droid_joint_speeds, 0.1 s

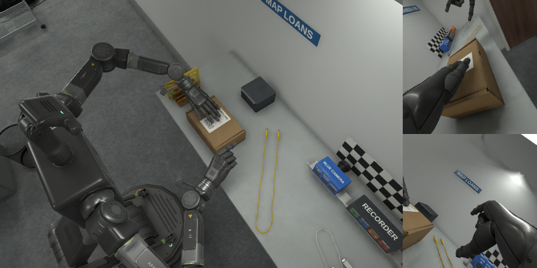R joints 40 75 -57 134 -37 -41 96, 490 -225 171, 83 15 -54, 49 27 83, 61, tips 15 -5 124, 15 98 126, 6 43 74, -10 40 66, -22 39 60. L joints 94 36 -106 80 133 -40 -60, 543 77 46, 4 -18 -98, -18 97 -18, 29, tips 56 -104 74, 27 -142 98, 3 -154 102, -18 -144 99, -40 -121 88. Torso joints 253. Base. Camera 232 -599 1185, 19 45 -87, 82 -56 -10

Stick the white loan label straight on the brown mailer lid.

[0.00, 0.00, 0.00, 0.00, 0.00, -0.01, -0.01, 0.37, 0.000, 0.000, 0.000, 0.000, 0.000, 0.000, 0.000, 0.000, 0.000, 0.000, 0.000, 0.000, 0.000, 0.000, 0.000, 0.13, 0.27, -0.05, 0.42, -0.11, 0.06, 0.18, 0.73, 0.000, 0.000, 0.000, -0.001, -0.017, -0.017, 0.000, 0.000, 0.000, 0.000, 0.000, 0.000, 0.000, 0.000, 0.000, 0.001, 0.000, 0.000, 0.00]
